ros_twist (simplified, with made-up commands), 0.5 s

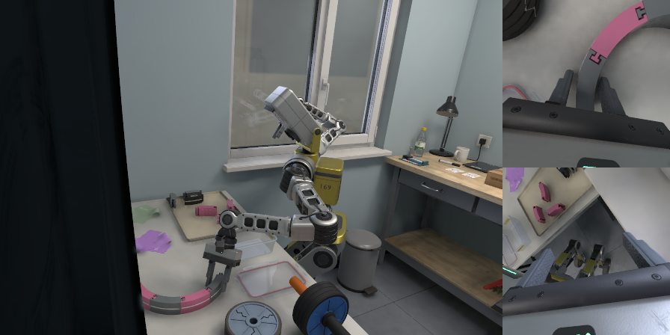R 240 -267 329, 38 40 -83, 37 -89 -26, 110. L 198 603 32, 3 43 -90, 100 -8 -1, 42. Base. Camera -124 1368 705, 27 -91 -32, -95 -31 6

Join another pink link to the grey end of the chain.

right_twist: {linear: {x: 0.000, y: 0.000, z: 0.000}, angular: {x: 0.00, y: 0.00, z: 0.00}}
right_gripper: {position: 0.110}
left_twist: {linear: {x: 0.034, y: -0.058, z: 0.131}, angular: {x: -0.02, y: 0.00, z: -0.50}}
left_gripper: {position: 0.042}
cmd_vel: {linear: {x: 0.000, y: 0.000}, angular: {z: 0.000}}
